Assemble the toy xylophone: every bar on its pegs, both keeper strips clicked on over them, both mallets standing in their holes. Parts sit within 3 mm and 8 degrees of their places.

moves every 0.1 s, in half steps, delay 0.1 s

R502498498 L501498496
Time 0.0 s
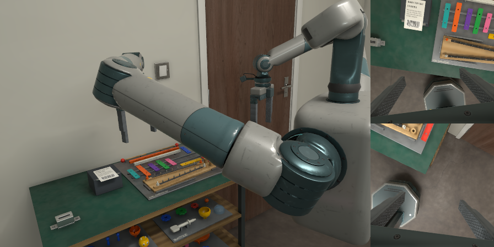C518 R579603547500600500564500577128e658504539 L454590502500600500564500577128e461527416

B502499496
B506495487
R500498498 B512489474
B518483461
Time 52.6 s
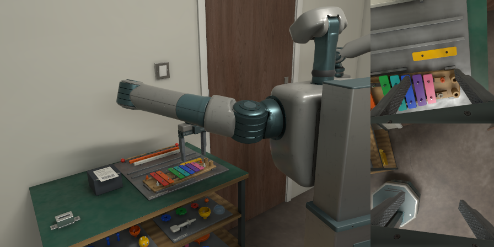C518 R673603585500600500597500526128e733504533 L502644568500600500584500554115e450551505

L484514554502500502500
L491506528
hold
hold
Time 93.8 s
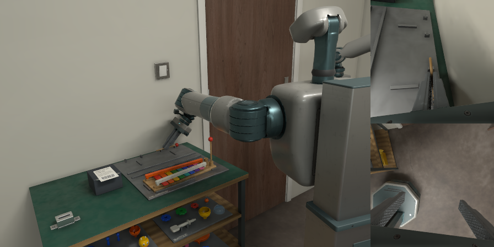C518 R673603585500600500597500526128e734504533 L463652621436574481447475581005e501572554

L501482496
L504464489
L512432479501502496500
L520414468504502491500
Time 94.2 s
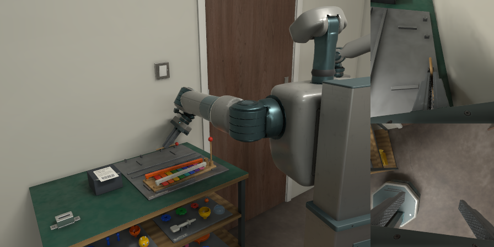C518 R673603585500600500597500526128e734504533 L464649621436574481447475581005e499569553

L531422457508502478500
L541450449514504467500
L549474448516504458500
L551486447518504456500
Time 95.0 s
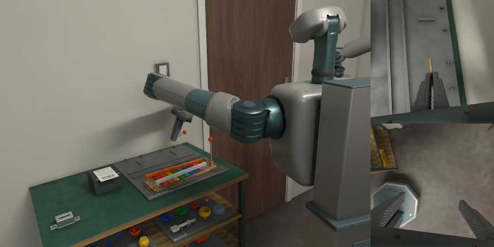C518 R673603585500600500597500526128e734504533 L478635606466594499444480580005e469549530

L553486449520506453500e428508412
L553486449518506456500
L554484451520506455500
L554482451520506455500
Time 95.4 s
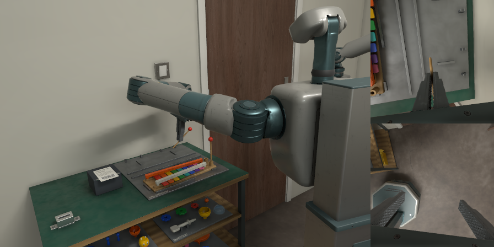C518 R673603585500600500597500526128e734504533 L488633597492599512443485580005e456550514

L553482449520506455500
L553480449520506455500
L553480449518506456500
L553480449518506454500
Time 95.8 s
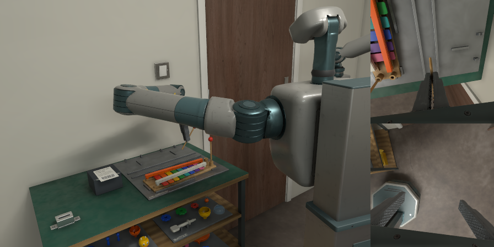C518 R673602585500600500597500526128e734504533 L497629589518595524442490581005e446555498

L551478449520506455500
L551478449520506455500
L551476449520506455500
L551480449520506455500
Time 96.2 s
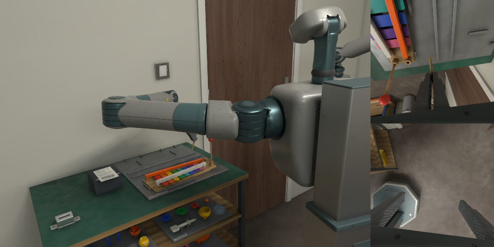C518 R673602585500600500597500526128e734504533 L507626580543584534443495582005e440562481

L547498450517506462500
L540522454514504469500
L528536464
L518538476504502491500e500516490
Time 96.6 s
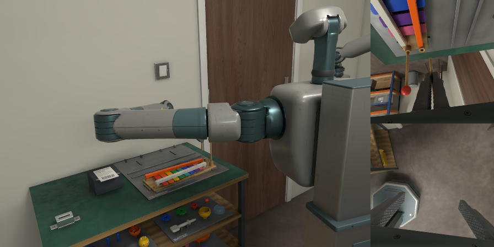C518 R673602585500600500597500526128e733504533 L515625572562567541445499584005e437569468

L510526488e500504500
hold
hold
hold
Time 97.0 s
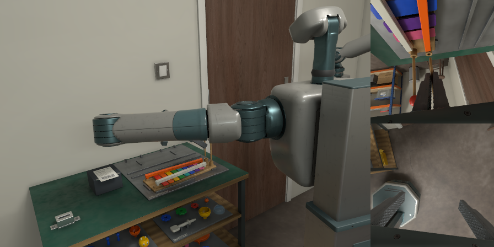C518 R673602585500600500597500526128e733504533 L517631569565564541446500584005e437571466

hold
hold
hold
L504498499
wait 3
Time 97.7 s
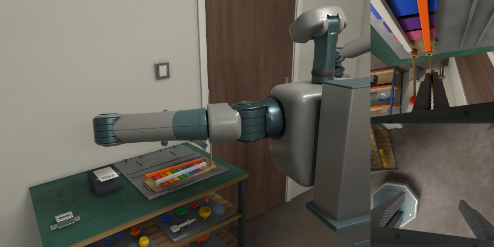C518 R673602585500600500597500526128e733504533 L518631569564564541446500584005e437571466

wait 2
L500502498
L500506498
L502508498
L502510498
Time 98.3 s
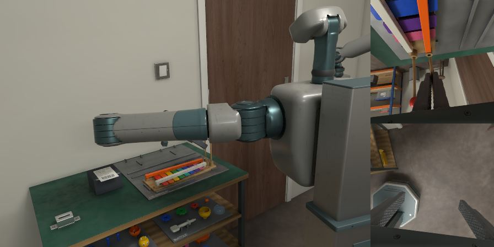C518 R673602585500600500597500526128e733504533 L517632569565564541446500584005e437571466

L502510498
L500512498
L500512500
L500512500
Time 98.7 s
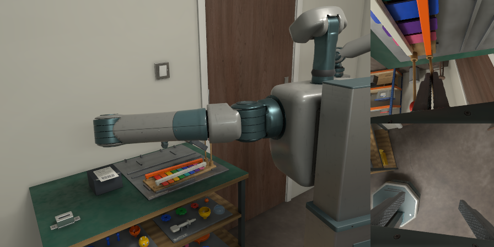C518 R673602585500600500597500526128e733504533 L518634569565564541446500584005e437571467

L500512500
L500510500
L500510500500498500500
L500510500
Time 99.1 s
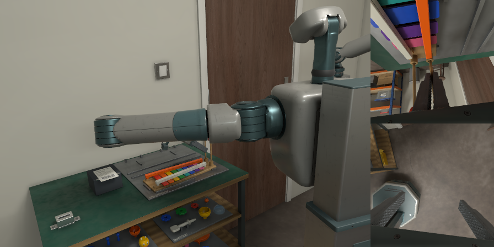C518 R673602585500600500597500526128e733504533 L517636569565564541446500584005e437572467

L500510500
L500508500
L500506498
hold
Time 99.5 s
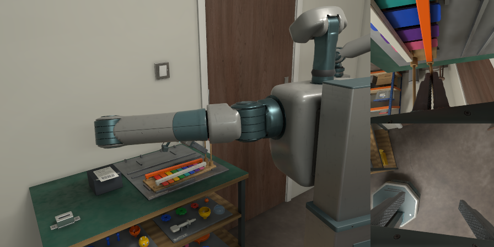C518 R673602585500600500597500526128e733504533 L517638569564564542446500584005e437573468

hold
hold
L500500498500500500515
hold
hold
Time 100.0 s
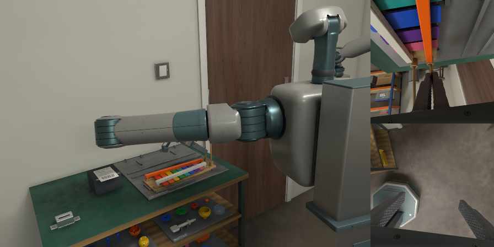C518 R673602585500600500597500526128e733504533 L517639569564564542446500584013e437573468

hold
hold
hold
L490486492
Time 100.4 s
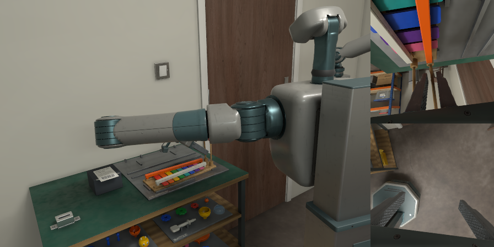C518 R673602585500600500597500526128e733504533 L517639569564564542446500584020e437573468

L479472484
L456450470
L439430461
L432412456
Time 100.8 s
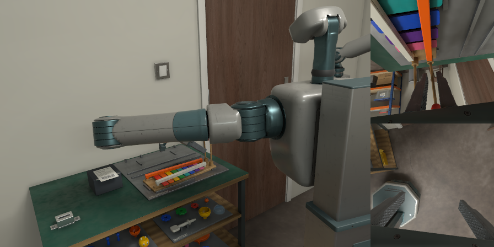C518 R673602585500600500597500526128e733504533 L514635567564564542445500584020e437572463

L439404459
L453418468
L469440477
L484468489
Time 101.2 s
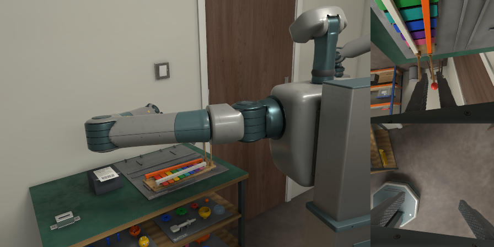C518 R673602585500600500597500526128e733504533 L502619560564564542445500584020e437568450

L495486495
hold
hold
hold
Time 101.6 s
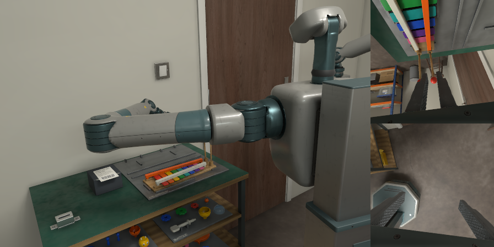C518 R673602585500600500597500526128e733504533 L500615559564564542446500584020e437568448

L502498498
hold
hold
hold
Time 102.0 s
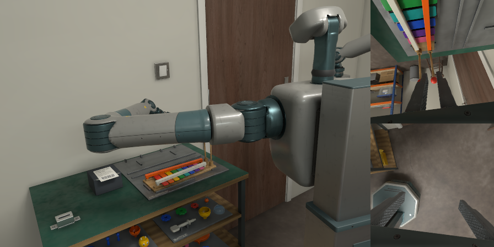C518 R673602585500600500597500526128e733504533 L500615559564564542446500584020e437568448

hold
hold
hold
hold
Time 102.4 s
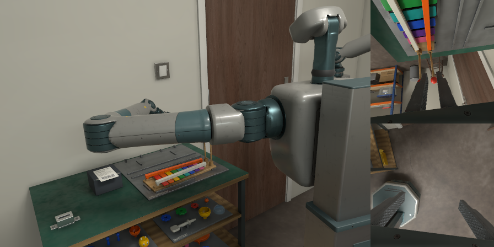C518 R673602585500600500597500526128e733504533 L500615559564564542446500584020e437568448

done
